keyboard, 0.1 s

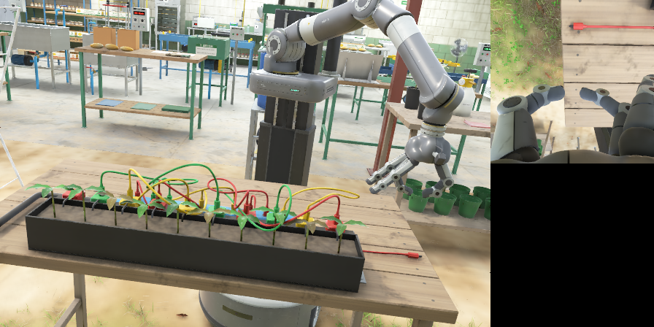R 515 437 1067, 0 100 0, -99 0 13, 24, tips 0 -25 158, 30 123 159, 0 23 160, -30 125 157. Base. Camera 572, 3 34 94, 100 -9 0

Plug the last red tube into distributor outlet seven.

> a1 s1
